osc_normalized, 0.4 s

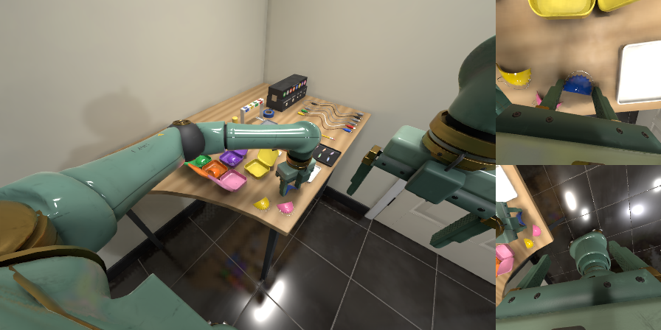R 428 -76 237, 0 0 -100, -28 -96 0, 110. L 570 107 12, 0 -1 -100, 87 -49 0, 54. Camera 188 42 478, 61 37 -70, 52 -86 0

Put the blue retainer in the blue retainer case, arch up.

[0.000, 0.000, 0.000, 0.000, 0.000, 0.000, -1.00, -0.001, 0.003, 0.197, 0.000, 0.001, -0.007, 0.07]
